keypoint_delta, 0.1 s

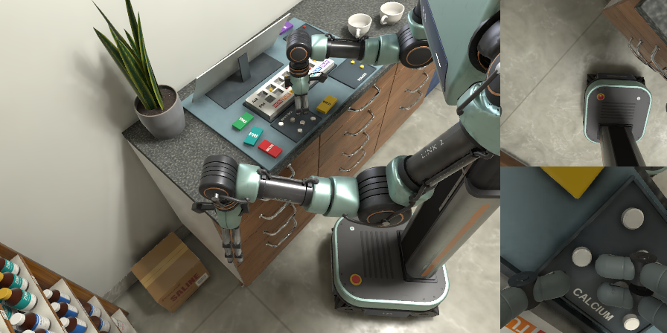R 55 878 826, 1 100 -5, 5 -5 -100, 18, tips 0 -18 129, 12 16 130, -12 17 131. L -132 794 363, 0 100 0, 9 0 100, 126, tips 0 75 145, 12 -74 147, -12 -74 147. Base. Camera 918, -11 82 56, 99 13 0

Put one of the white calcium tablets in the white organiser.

R500502500500499495500500504t500500500i500500500m500500500 L500500500 B500500500
